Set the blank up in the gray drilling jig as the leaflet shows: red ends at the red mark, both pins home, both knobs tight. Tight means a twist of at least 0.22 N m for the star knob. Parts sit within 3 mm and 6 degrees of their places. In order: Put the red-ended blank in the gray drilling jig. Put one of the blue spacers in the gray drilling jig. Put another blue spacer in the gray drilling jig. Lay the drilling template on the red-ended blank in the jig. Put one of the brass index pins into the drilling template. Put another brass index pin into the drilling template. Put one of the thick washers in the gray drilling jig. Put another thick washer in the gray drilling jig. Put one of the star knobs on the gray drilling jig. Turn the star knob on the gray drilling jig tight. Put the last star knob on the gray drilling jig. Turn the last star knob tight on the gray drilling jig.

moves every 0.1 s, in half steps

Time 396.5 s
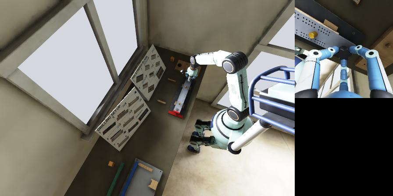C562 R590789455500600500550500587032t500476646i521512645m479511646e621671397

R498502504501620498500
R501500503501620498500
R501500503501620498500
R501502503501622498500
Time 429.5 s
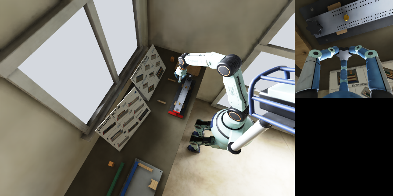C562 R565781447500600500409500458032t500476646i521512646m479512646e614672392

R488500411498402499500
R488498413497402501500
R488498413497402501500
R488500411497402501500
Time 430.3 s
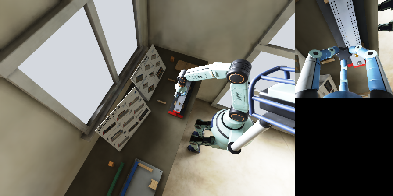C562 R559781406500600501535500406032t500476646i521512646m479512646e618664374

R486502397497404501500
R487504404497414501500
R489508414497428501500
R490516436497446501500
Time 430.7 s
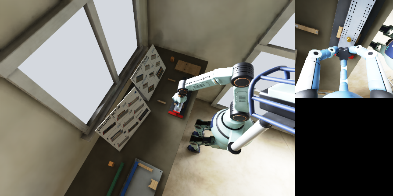C562 R556782385500600501584500446032t500476646i521512646m479512646e619662368

R494522460498464499500
R497520483498482499500
R500514496
R500510500499500502500
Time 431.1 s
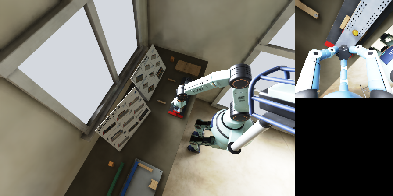C562 R555786380500600500592500462032t500476646i521512646m479512646e616663367

R500508500
hold
R500502500
R500502500
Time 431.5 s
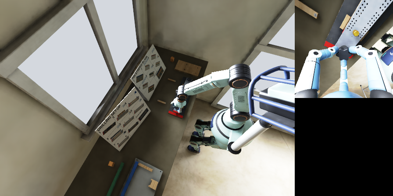C562 R555787380500600500592500462032t500476646i521512646m479512646e616663367

hold
hold
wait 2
R501500498
R502502496
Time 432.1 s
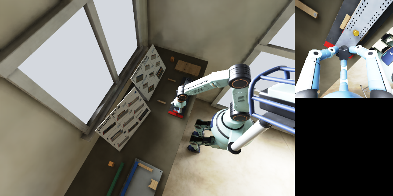C562 R555787380500600500592500462032t500476646i521512646m479512646e616663367

R501504498
R500506500
R500506500
R500508500
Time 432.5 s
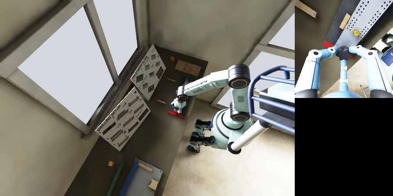C562 R555788379500600500592500462032t500476646i521512646m479512646e615664367

R500508500
R498508499
R500508500
R500500500
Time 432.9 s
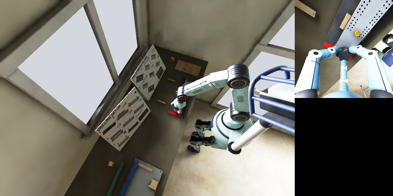C562 R555789379499600500592501462032t500476646i520512646m479512646e614664367

hold
hold
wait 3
R500500500500550500500
R500500500500600500500
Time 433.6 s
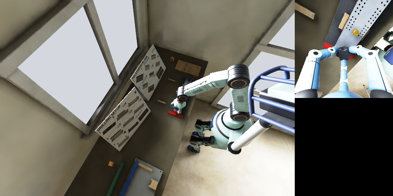C562 R555789379499600500586500448032t500476646i521512646m479512646e614664367

R500500500501616498500
R500500500501618498500
R500500500503618499500
R500500500503620499500
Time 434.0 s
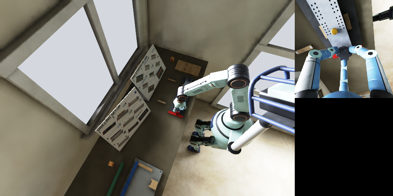C562 R555789379500600500514500401032t500476646i521512646m479512646e614664367

R500500500500618500500
R500500500500620500500
R500500500503620499500
R500500500503618499500
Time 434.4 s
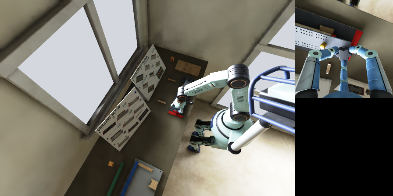C562 R555789379500600500431500427032t500476646i521512646m479512646e614664367

R499500502500618500500
R499500502500620500500
R500500500502620501500
R500500500502620501500i483492492m514490493
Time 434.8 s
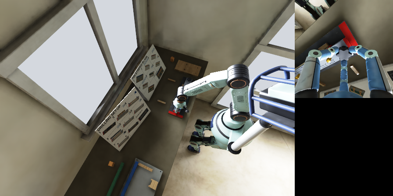C562 R555789379500600500400500508032t500476646i521511646m480512646e614664367

R499500502500618500500
R499500502501620498500
R500500500503618499500
R500500500502618501500
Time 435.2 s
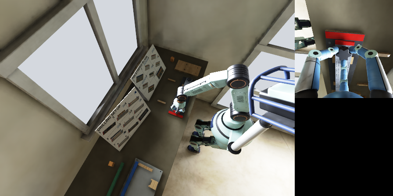C562 R555789379500600500444500583032t500476646i521512646m479512646e614664367

R500500500502620501500
R499500502503620499500
R499500502503616499500
R500500500502618501500
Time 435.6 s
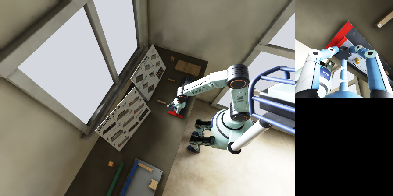C562 R555789379500600500530500595032t500476646i520512646m479512646e614664368

R500500500502618501500
R500500500502620501500
R500500500502622501500
R500500500503614499500
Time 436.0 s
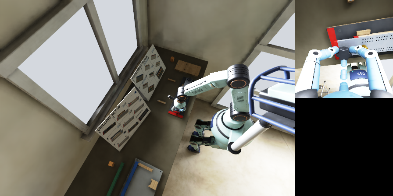C562 R555789379499600500594501535032t500476646i520512646m479512646e614664367

R500500500501576498500
R500500500500540500500
R500498500500514500500
R500496500
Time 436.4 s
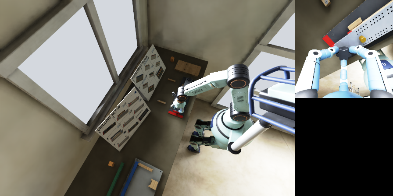C562 R555789379500600500600500498032t500476646i520512646m479512646e614664368

R500496500
hold
hold
R500498500500502500500t500507498i491496497m508495497
R500500500t500501500i499500500m501500500
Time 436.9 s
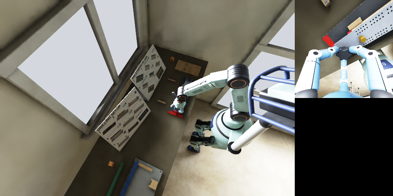C562 R555789379500600500600500498033t500476646i521512647m479512647e614664368

R500502500t500498500i502501500m498501500
R500502500500492500500t500496500i503502500m496502500
R500502500500450500500t500493500i505503500m495503500
R500500500500404500500i505503500
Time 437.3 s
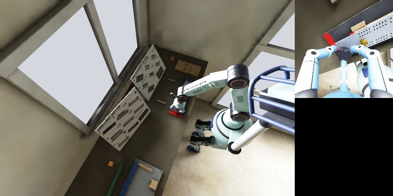C562 R555790379500600500597500524043t500470647i525515647m474515647e614664368

R500500500498386499500t500497500
R500500500498384499500
R500500500497382501500
R500500500497378501500
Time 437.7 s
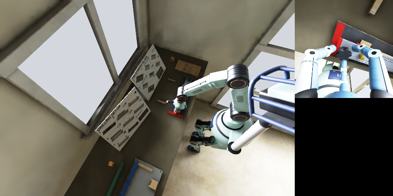C562 R555789379500600500543500590047t500468647i528516647m473516647e614664368

R500500500500380500500
R500500500500382500500
R500500500498382499500
R500500500498382499500
